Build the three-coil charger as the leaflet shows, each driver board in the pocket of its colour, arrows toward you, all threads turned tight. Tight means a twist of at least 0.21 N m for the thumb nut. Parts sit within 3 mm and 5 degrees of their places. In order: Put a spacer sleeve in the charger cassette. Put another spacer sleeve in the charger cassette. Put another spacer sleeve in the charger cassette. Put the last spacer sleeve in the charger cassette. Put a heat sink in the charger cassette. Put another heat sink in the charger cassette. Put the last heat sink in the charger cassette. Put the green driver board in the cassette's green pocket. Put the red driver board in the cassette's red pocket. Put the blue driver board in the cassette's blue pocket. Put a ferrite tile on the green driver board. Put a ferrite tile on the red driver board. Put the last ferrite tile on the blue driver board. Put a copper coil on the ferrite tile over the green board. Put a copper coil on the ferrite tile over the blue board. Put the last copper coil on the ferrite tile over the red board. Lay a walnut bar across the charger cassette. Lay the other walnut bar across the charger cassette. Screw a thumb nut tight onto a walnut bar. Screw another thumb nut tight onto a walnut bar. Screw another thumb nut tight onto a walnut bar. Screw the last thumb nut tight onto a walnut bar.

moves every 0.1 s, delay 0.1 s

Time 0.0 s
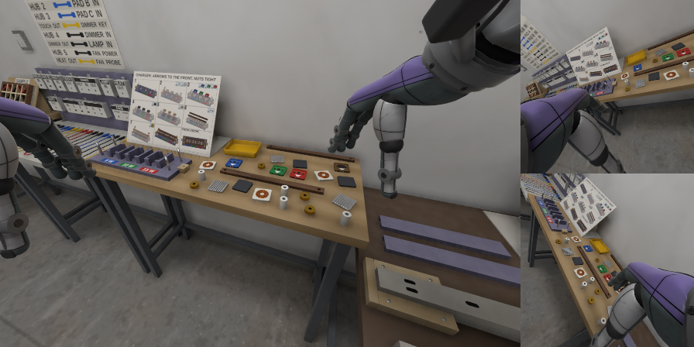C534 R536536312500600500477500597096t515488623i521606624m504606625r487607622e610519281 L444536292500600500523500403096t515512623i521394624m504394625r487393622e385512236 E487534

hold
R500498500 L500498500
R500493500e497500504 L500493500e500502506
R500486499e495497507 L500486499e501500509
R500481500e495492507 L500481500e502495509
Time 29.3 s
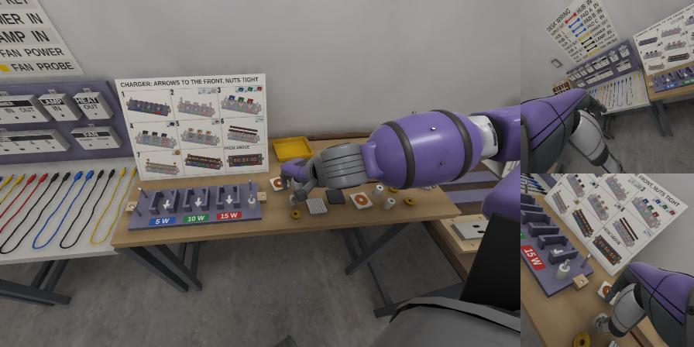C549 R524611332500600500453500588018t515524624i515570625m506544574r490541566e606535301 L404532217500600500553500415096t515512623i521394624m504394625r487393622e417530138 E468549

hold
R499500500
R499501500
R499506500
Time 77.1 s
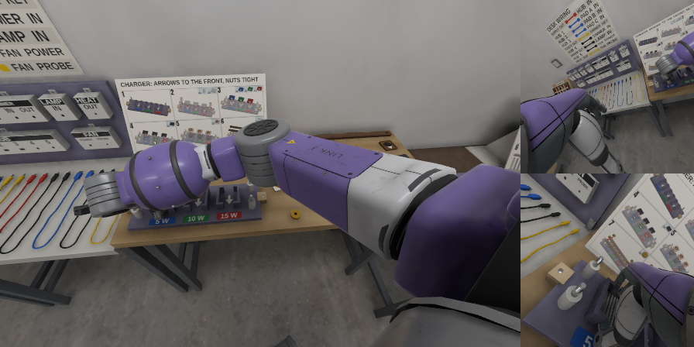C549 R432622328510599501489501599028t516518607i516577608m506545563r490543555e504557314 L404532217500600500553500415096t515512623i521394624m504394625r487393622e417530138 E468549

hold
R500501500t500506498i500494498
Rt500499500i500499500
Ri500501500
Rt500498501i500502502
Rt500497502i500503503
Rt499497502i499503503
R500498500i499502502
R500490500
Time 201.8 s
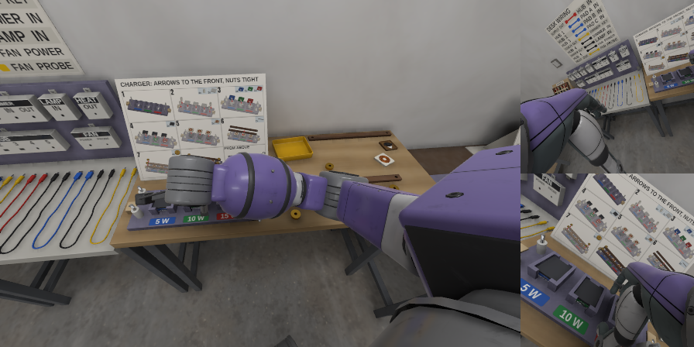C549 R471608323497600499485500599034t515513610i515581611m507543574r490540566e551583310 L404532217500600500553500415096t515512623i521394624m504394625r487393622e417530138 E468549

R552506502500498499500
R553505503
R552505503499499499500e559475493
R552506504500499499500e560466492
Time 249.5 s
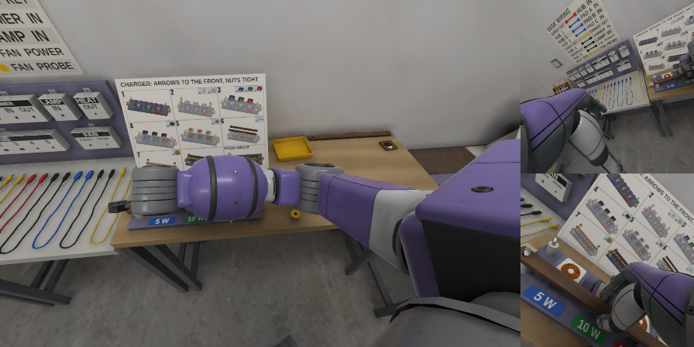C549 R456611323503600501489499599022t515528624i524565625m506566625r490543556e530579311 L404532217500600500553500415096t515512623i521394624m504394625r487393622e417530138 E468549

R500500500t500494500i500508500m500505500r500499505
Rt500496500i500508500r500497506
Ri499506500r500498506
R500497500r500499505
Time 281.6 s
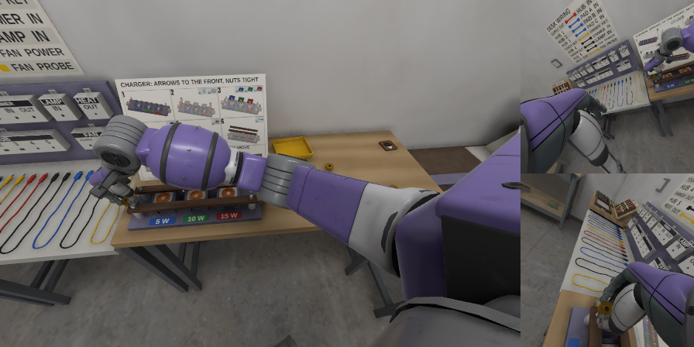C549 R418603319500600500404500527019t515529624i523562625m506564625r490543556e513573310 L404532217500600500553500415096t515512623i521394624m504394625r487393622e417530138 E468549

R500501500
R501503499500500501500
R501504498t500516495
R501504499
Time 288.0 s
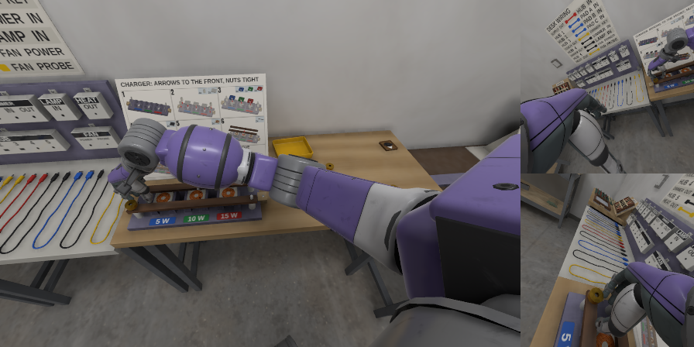C549 R418607325500600500404500527030t515524624i524570625m506568624r490540566e513572310 L404531217500600500553500415096t515512623i521394624m504394625r487393622e417530138 E468549

R491500481i500499500
R494500477i500501500
R491500476t508502501
R505500475t511507500
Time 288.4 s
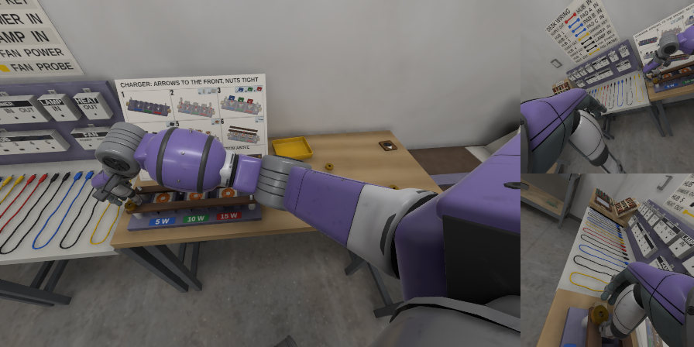C549 R414608319501600500404500527038t507516624i524569625m506569625r490540566e509573308 L404532217500600500553500415096t515512623i521394624m504394625r487393622e417530138 E468549

R523500481t509511499
R522501502t502504499
R511500523t498500500
R510500534
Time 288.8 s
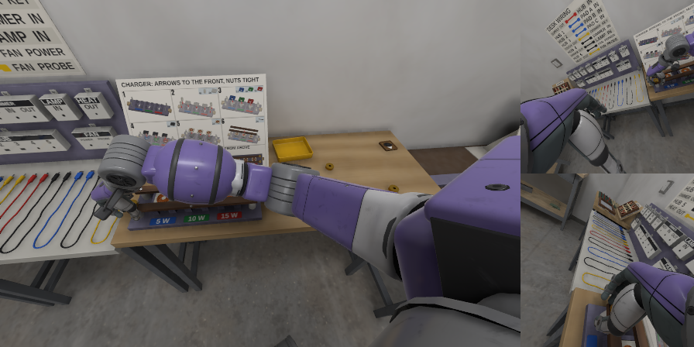C549 R420607314499600500404499526031t518526624i524569625m508575626r490540566e517576310 L404532218500600500553500415096t515512623i521394624m504394625r487393622e417530139 E468549

R515501533m498491498
R513502521t499499500m499493498
R506501507i498490499m500499500
hold
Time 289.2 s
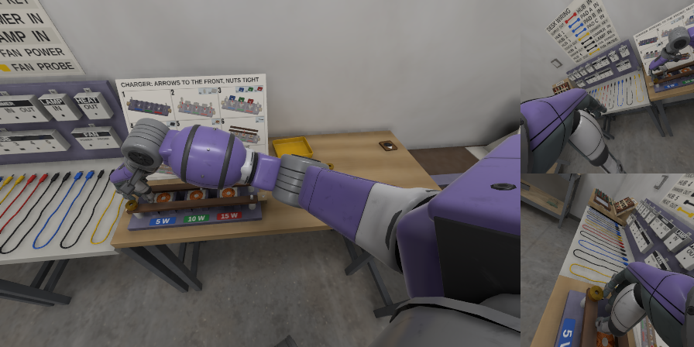C549 R424608325500600500404500527029t515525624i524570625m506568625r490540566e520575312 L404532217500600500553500415096t515512623i521394624m504394625r487393622e417530138 E468549

Ri500499500
Ri501501500m500501500
hold
R490500501i500501500
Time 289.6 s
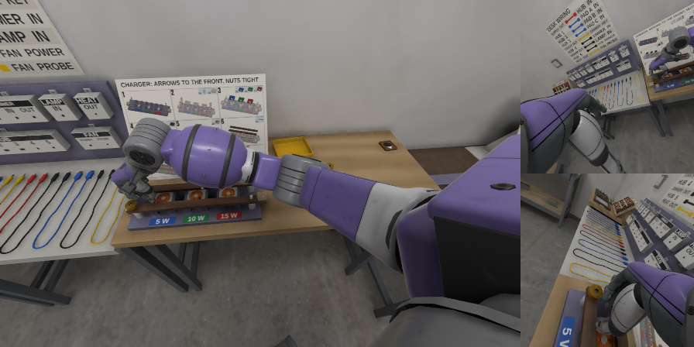C549 R424608325500600500404500527029t515524624i524568625m506569625r490540566e520575312 L404532218500600500553500415096t515512623i521394624m504394625r487393622e417530138 E468549

R471499503
R469499497
R485500485
R496500479
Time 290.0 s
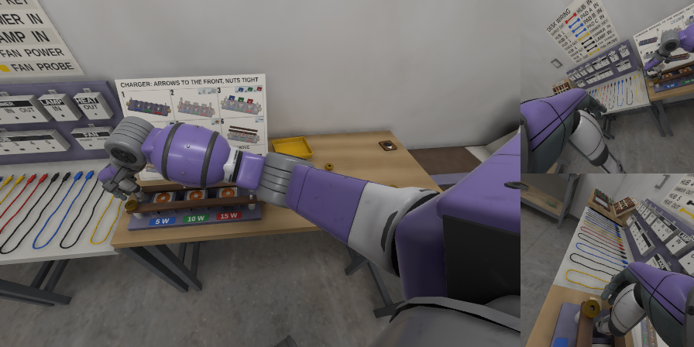C549 R415608324501600500404501527032t513523624i524569625m506569625r490540566e512572309 L404532218500600500553500415096t515512623i521394624m504394625r487393622e417530138 E468549

R491500476e493501495
R496500475t509504501
R516499475t512511500
R526500491
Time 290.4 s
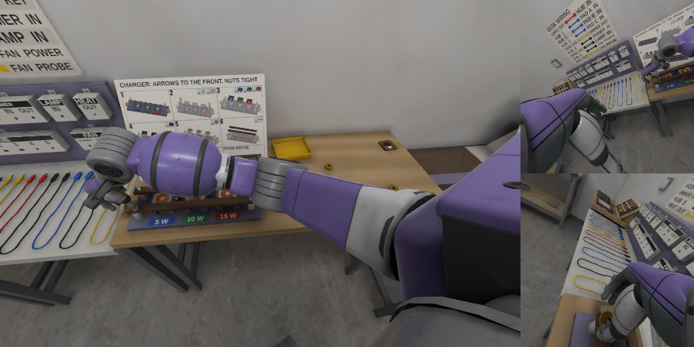C549 R415607315500600500404500527033t514521625i524569625m506569625r490540566e514575309 L404532218500600500553500415096t515512623i521394624m504394625r487393622e417530138 E468549

R516500514t500502500
R509501528t498499500
R514502534m499494499
R505502527t499499500m499492498
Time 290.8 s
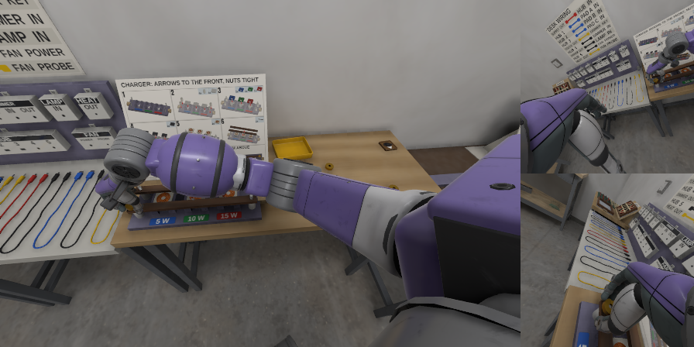C549 R421607320499600500404499526034t516525624i525574626m507573626r490540566e519575312 L404532218500600500553500415096t515512623i521394624m504394625r487393622e418530139 E468549

R481501517i498491499m500497499
R471499500m500499500
R484500485i500499500m500501501
R495500478i500501500
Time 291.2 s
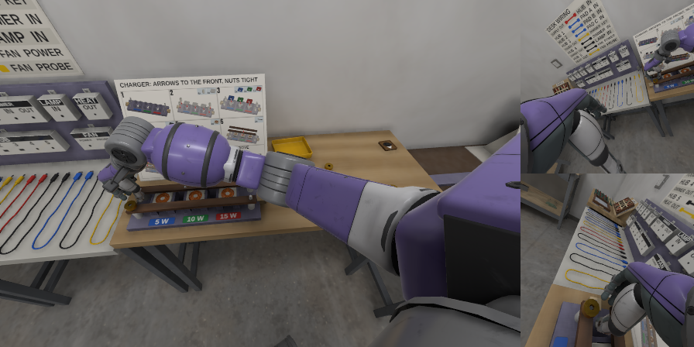C549 R415607324500600500404500527030t513523625i523568625m506568625r490540566e512572310 L404532218500600500553500415096t515512623i521394624m504394625r487393622e417530138 E468549

R491500476m500501500
R496500475t509504500
R516500475t511511500
R526501491
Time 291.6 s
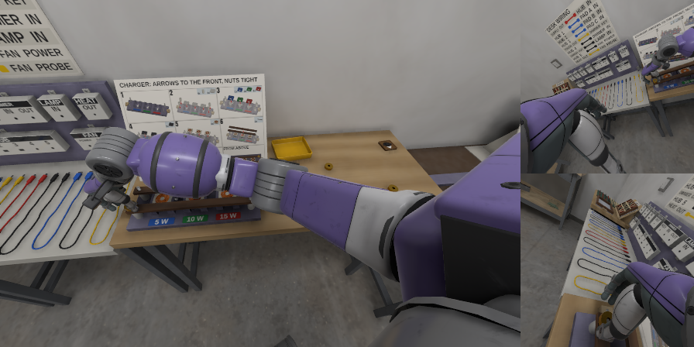C549 R414607315500600500404500527033t515522625i523569625m506569625r490540566e513575308 L404532217500600500553500415096t515512623i521394624m504394625r487393622e417530138 E468549

R517500514t500501500e516499509
R509500529t498499500
R513501534m498493498
R504502527m499491498
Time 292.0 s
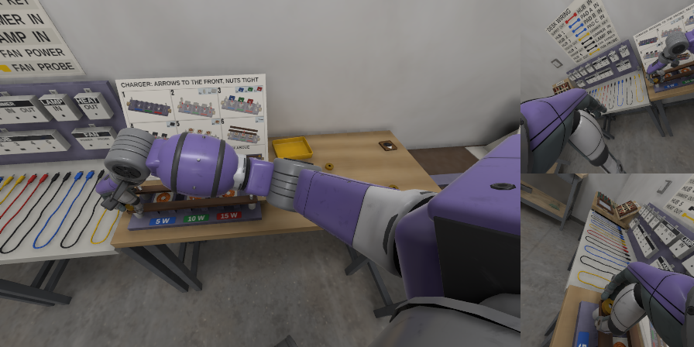C549 R421607320499600500404499526035t516525625i525575626m507573626r490540566e519574312 L404532218500600500553500415096t515512623i521394624m504394625r487393622e418530139 E468549

R480501516i498491499m500497499
R471499500i500495499m501500500
R484499484i500499500m500502501
R495500478
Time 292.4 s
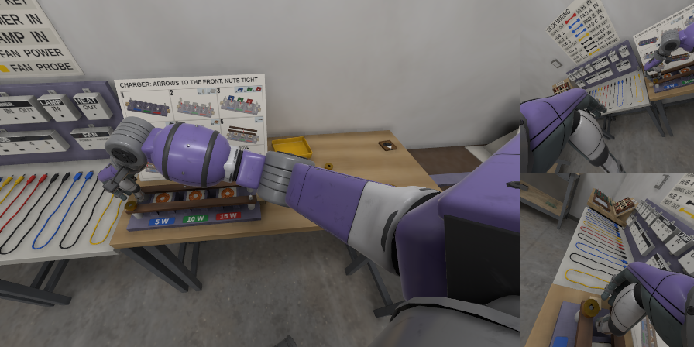C549 R415608324500600500404500527030t513523625i524568625m507568625r490540566e512572310 L404532218500600500553500415096t515512623i521394624m504394625r487393622e417530138 E468549

R491500477
R492500478t509504500
R503500482t511510500
R513500496t507511499
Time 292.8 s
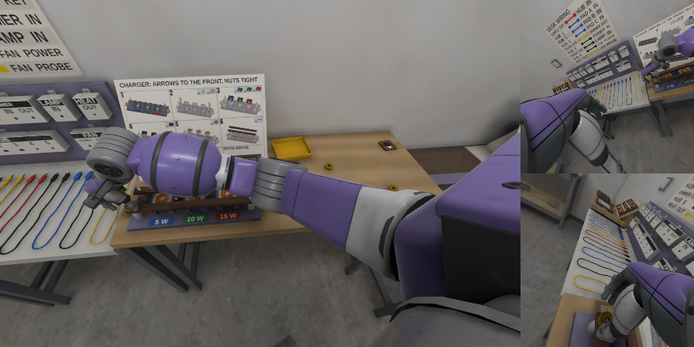C549 R413608315500600500404500527034t514521625i523569625m506570626r490540566e511574308 L404532217500600500553500415096t515512623i521394624m504394625r487393622e417530138 E468549

R514500513t501503500
R508499517t498499500
R502500509t497498500
hold
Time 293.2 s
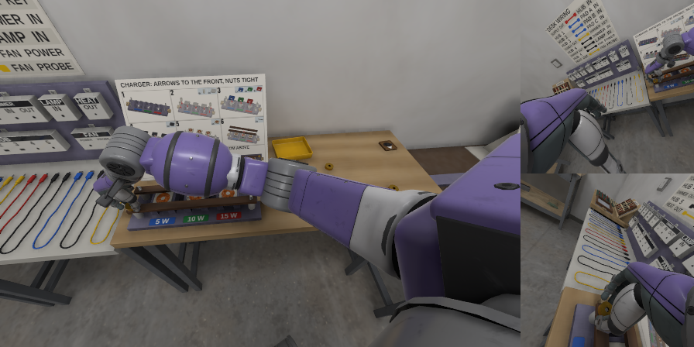C549 R418607319500600500404500527029t516525625i523569625m506570626r490540566e514574310 L404532217500600500553500415096t515512623i521394624m504394625r487393622e417530138 E468549

hold
hold
Rt500505500i500495500m500494500
R500501500
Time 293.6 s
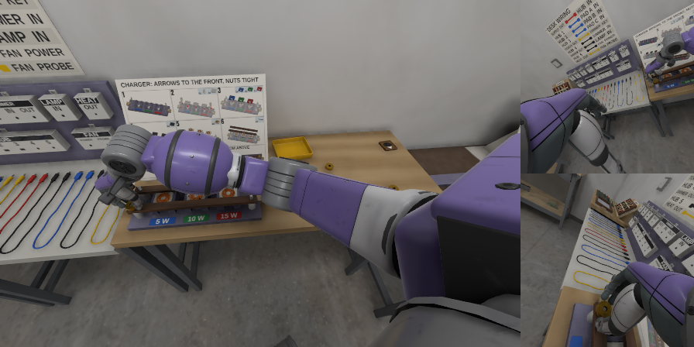C549 R418608319500600500404500527030t515525624i523569625m506569626r490540566e514574310 L404532218500600500553500415096t515512623i521394624m504394625r487393622e417530138 E468549

R500502499t500505500i500495500m500494499
Rt500499500i500495500m500499500
R500501500t501507498i500497499m500496498
Rt502519494i499492497m500490496r500500498
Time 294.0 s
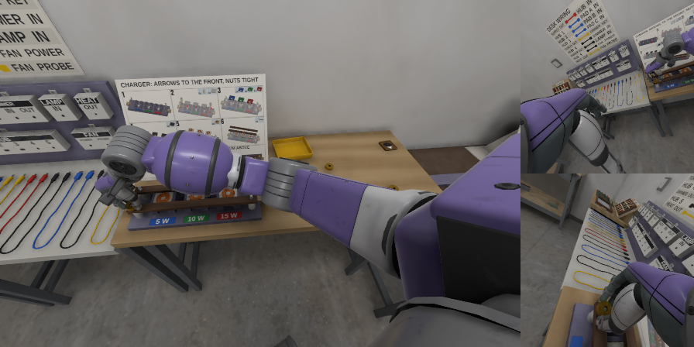C549 R418608319500600500404500527021t515528624i524564625m506564625r490540566e514574310 L404532218500600500553500415096t515512623i521394624m504394625r487393622e417530138 E468549

Rt503529489i498487495m499486494r500500497
Rt503530488i498486495m499485494r500500497
R500500500500501500500r500500497
R500500500500508500500r500500497
R499500500500516500500m500485493r500500497
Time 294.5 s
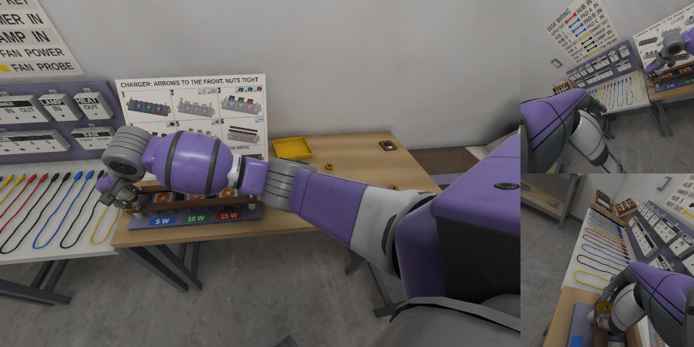C549 R418608319500600500404500529018t516530624i524563625m505564625r490540562e514575309 L404532218500600500553500415096t515512623i521394624m504394625r487393622e417530138 E468549

R499500500500519500500r500501497e495502496
R499500500500519500500
R500500500500519500500
R500500500500519500500t504529488r500501498
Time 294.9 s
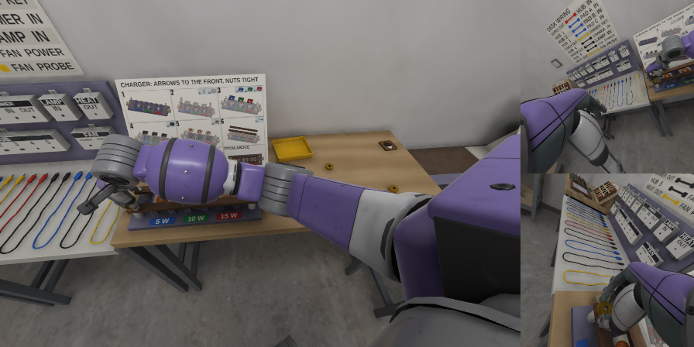C549 R418608319500600500416500555018t514530624i525562625m506564625r490541558e512576307 L404532217500600500553500415096t515512623i521394624m504394625r487393622e417530138 E468549

R499500500500520500500
R500500500500519500500
R500500500500519499500t506529488r500501499
R500500501500519499500
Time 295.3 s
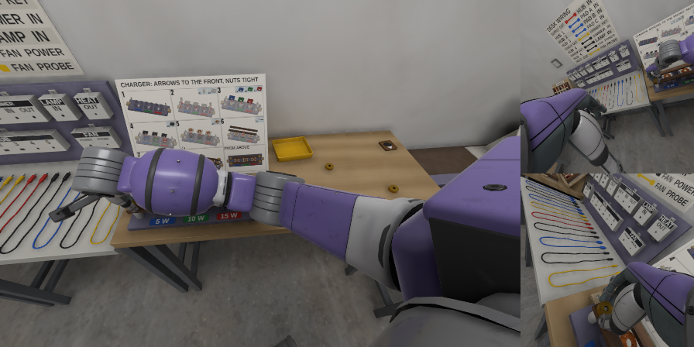C549 R418608319500600500436500577018t513530624i525562625m506564625r490542556e507577302 L404532217500600500553500415096t515512623i521394624m504394625r487393622e417530138 E468549

R500500500500519500500t507526490i497488496m500486494e488492498
R500500500500519500500t507528490m500485494e488486503
R500500500500519499500t508529488i497487495e486483503
R500500500500520499500m499484493e485483502
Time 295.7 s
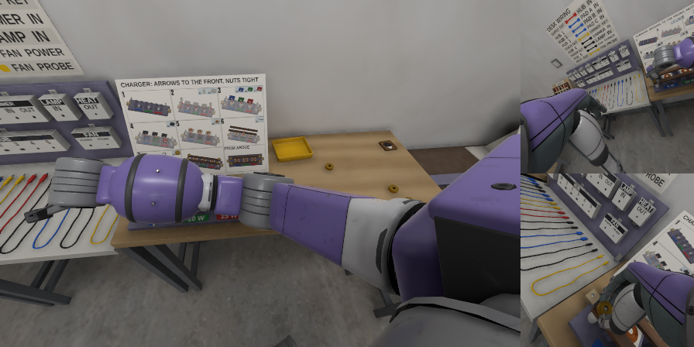C549 R418608319500600500460500592018t513530624i525562625m507564625r490543556e501573302 L404532218500600500553500415096t515512623i521394624m504394625r487393622e417530138 E468549

R500500500500520500500e485483501
R500500500500518500500e486484500
R500500501500511500500
hold
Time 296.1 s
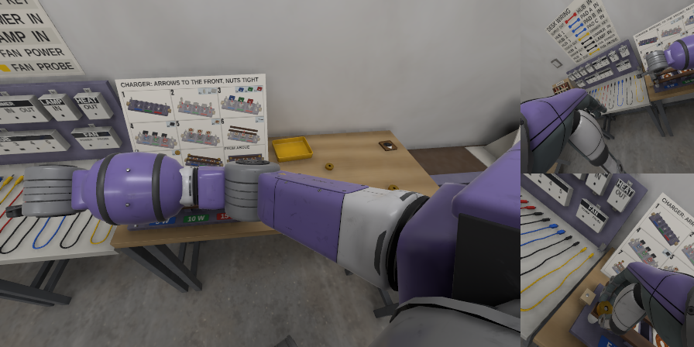C549 R418608319500600500487500599018t512530624i525562625m506564625r490543556e496566302 L404532217500600500553500415096t515512623i521394624m504394625r487393622e417530138 E468549

Rt511529488i496487495
hold
R500500500500501500500
R500500500500506500500e495493500
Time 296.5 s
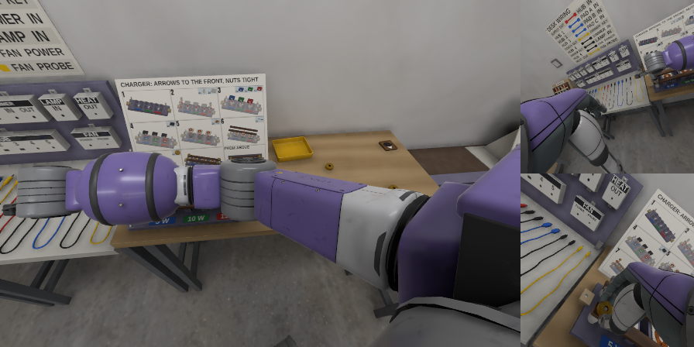C549 R418608319500600500488500599018t513530624i524562625m506564625r490543556e496566302 L404532217500600500553500415096t515512623i521394624m504394625r487393622e417530138 E468549

R500500500500511500500e491488499
R500500500500513500500e489488497
R500500500500514500500e488488496
R501500500499514500500e488488495
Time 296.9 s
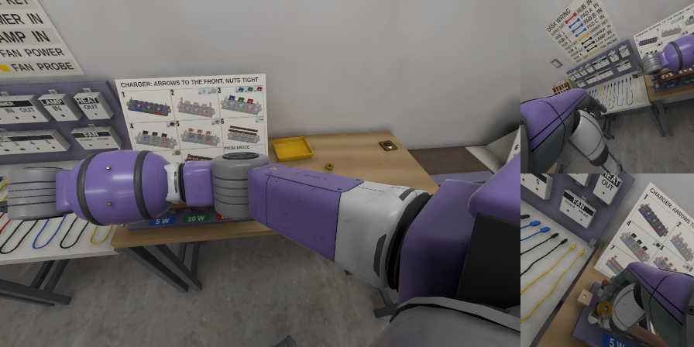C549 R418608319500600500503500600018t513530624i524562625m506564625r490543556e492561301 L404532218500600500553500415096t515512623i521394624m504394625r487393622e417530138 E468549

R500500500499513500500t511530488i497486495
R501500500500508500500e493493496
R501500500
hold
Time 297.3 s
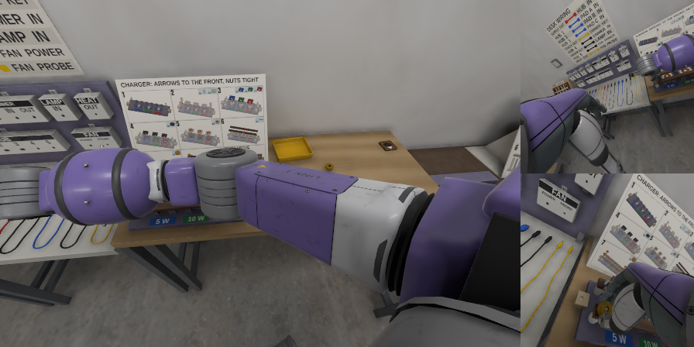C549 R417608319500600500517500598018t513530624i524562625m506564625r490543556e489558299 L404532218500600500553500415096t515512623i521394624m504394625r487393622e417530138 E468549

hold
Rt507516496i498493498m500491497
R501499501t500499500i500499500m500499500
Ri500501500m500501500e499496502
Rt501499500i500502500m500501500
Rt501499500i500502500m500502500
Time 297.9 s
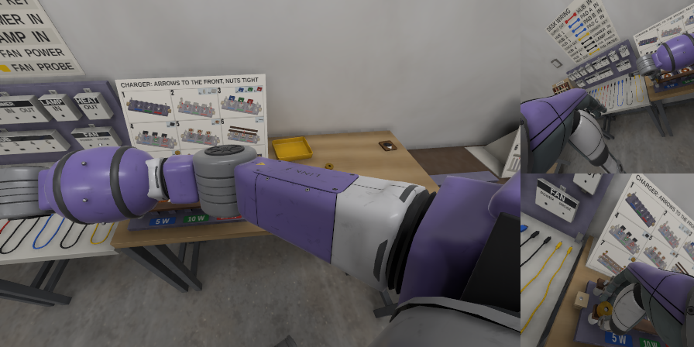C549 R418608320500600500518500598022t512527624i525564625m506565626r490543556e489557300 L404532218500600500553500415096t515512623i521394624m504394625r487393622e417530138 E468549

Rt501499500i500502500m500503500
Rt502495500i499507500m500505500r500499504
Ri499506500r500498506
Rt502497500i499504500r500497507
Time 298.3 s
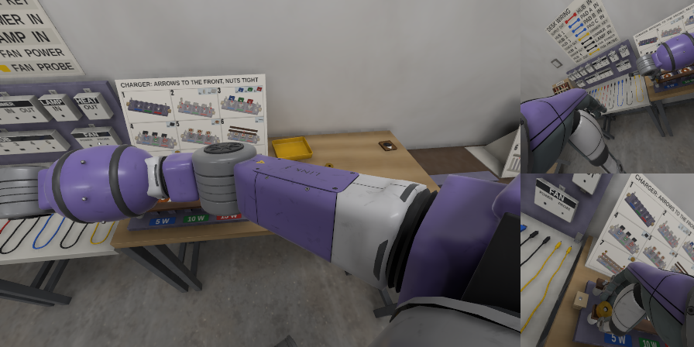C549 R418608320500600500518500598030t514524624i524569625m506569626r490542558e489557300 L404532218500600500553500415096t515512623i521394624m504394625r487393622e417530138 E468549

Rt501500500i500500501r500499505
R502494500t501498500i500502500m500502499r500500504
R506485502e505489512
R518484509500499500500m500502500e516484526
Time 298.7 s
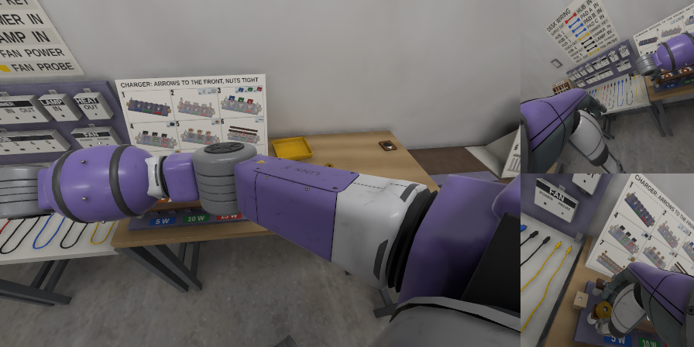C549 R418606320500600500518500598035t515522624i524571625m506572625r490540565e490556302 L404532218500600500553500415096t515512623i521394624m504394625r487393622e417530138 E468549

R533491518500497500500e532490536
R543498522499496499500e543499536
R546501523499496499500e546503531
R546503522500497500500e548503526
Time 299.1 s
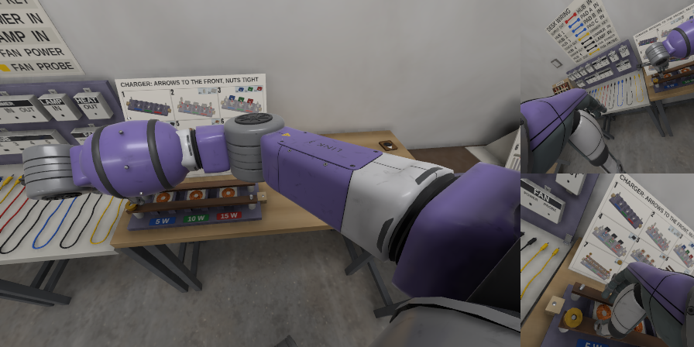C549 R433602327500600500513500599037t515521624i524573625m507573625r490541566e507553317 L404532217500600500553500415096t515512623i521394624m504394625r487393622e417530138 E468549

R548504522500497500500e550502522
R548504519500496499500e551501518
R550504516500496499500e552501515
R550504512499497500500e553499511
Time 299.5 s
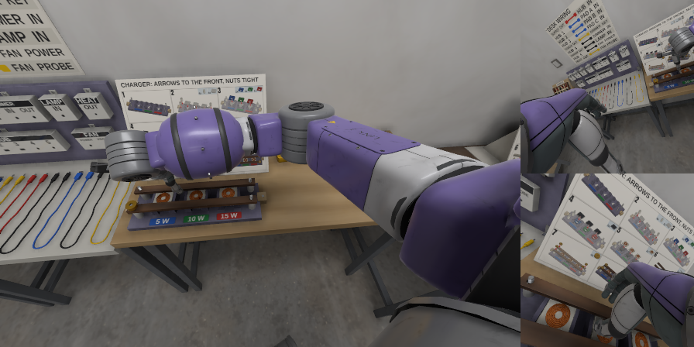C549 R454604336500600500508500600038t515521624i524573625m507573625r490541566e529554326 L404532218500600500553500415096t515512623i521394624m504394625r487393622e417530138 E468549

R551504510499497500500e554497507
R549504508500496500500e553496502
R550504506500496499500e553495499
R551504505500497499500e554493495
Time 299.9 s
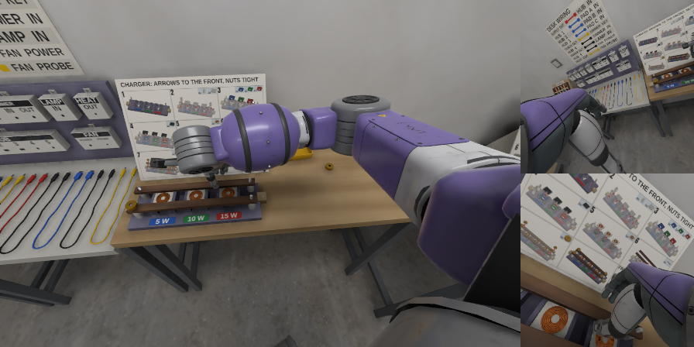C549 R477606340500600500502500600038t515521624i524573625m506573625r490541566e554553327 L404532218500600500553500415096t515512623i521394624m504394625r487393622e417530138 E468549

R551504505500497500500e555493490
R551503505500496500500e555492485
R551504504499496499500
R551504503499497500500
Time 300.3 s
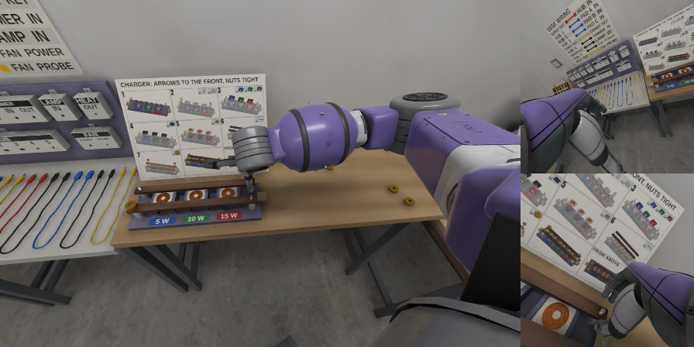C549 R499607342500600500496500600038t515520624i524573625m506573625r490541566e579548321 L404532217500600500553500415096t515512623i521394624m504394625r487393622e417530138 E468549

R550504502500497500500
R552504502500496500500
R551504502500496500500
R551504501500497500500
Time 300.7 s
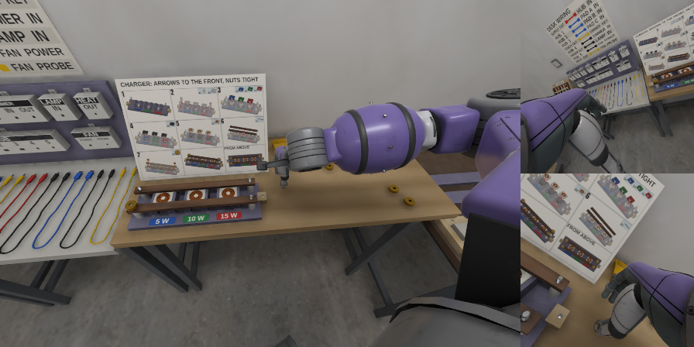C549 R522609344500600500491500600038t515520624i524573625m506573625r490541566e600539308 L404532217500600500553500415096t515512623i521394624m504394625r487393622e417530138 E468549

R550504501500497500500
R552504501500496500500
R552504501500496500500
R552503501500497500500
